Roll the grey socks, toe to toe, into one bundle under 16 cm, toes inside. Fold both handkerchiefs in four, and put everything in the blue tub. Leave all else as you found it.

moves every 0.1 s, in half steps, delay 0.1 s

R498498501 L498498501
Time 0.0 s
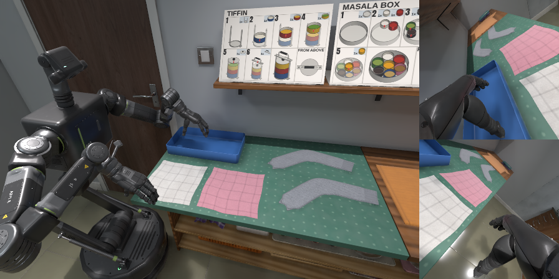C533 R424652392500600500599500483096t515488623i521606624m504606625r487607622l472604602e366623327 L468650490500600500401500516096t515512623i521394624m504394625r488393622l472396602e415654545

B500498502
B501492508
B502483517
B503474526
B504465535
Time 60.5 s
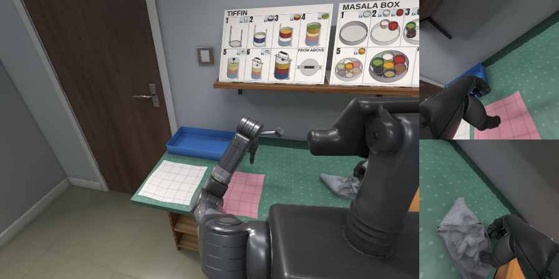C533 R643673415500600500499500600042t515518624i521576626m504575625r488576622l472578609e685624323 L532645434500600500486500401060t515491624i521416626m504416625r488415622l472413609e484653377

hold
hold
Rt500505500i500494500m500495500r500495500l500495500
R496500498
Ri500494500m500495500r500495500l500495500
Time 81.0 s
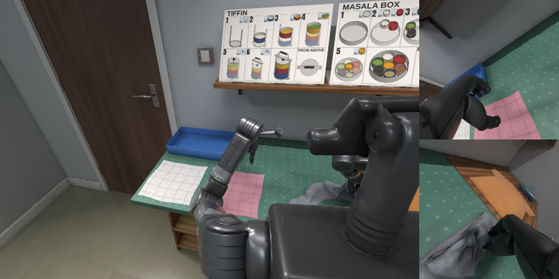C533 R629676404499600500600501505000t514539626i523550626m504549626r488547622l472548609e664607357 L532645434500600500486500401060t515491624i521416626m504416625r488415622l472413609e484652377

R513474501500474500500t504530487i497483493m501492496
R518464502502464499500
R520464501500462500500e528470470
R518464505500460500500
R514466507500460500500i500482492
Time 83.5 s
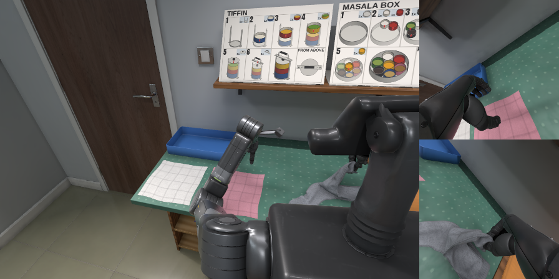C533 R629652417500600500493500600000t513540625i521551626m504550626r488547622l472548609e682596332 L532645434500600500486500401060t515491624i521416626m504416625r488415622l472413609e484652377

R471488500500458500500
R469488501500458500500
R469488501500458500500
R469488501501460502500
R471488500501462502500e491496516
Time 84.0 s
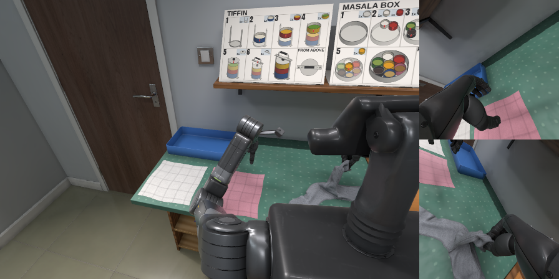C533 R622649418500600500456500590000t513540625i521550626m504550626r488547622l472548609e681596334 L532645434500600500486500401060t515491624i521416626m504416625r488415622l472413609e484652377

R477490501500468500500
R484490501502480499500
hold
R498498497
hold
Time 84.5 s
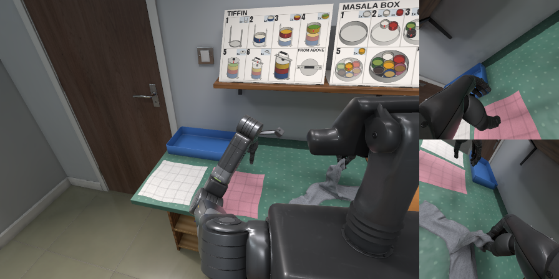C533 R618648418500600501440499580000t513540625i521550626m504550626r488547622l472548609e680595337 L532645434500600500486500401060t515491624i521416626m504416625r488415622l472413609e484653377

hold
hold
hold
hold
R488500496499486498500
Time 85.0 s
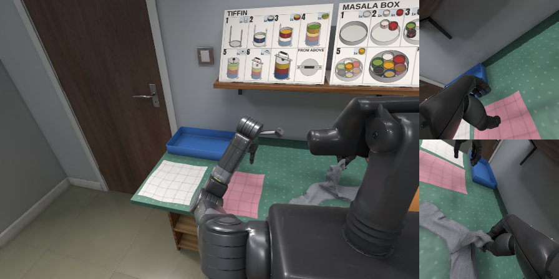C533 R618648418500600501441499580000t513540625i521550626m504550626r488547622l472548609e680595337 L532645434500600500486500401060t515491624i521416626m504416625r488415622l472413609e484653377

R475502495499474498500
R467504493499464498500
R465502494499460498500
R464504493499458498500
R462504494499458498500
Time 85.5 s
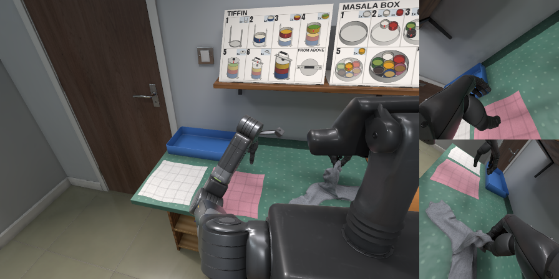C533 R612649417501600500423501563000t513540625i521550626m504550626r488547622l472548609e678597340 L532645434500600500486500401060t515491624i521416626m504416625r488415622l472413609e484653377

R461506492499460498500
R463504491499460498500
R463506491499458498500e474508534
R462508489500458500500e473508535
R460510490499458498500
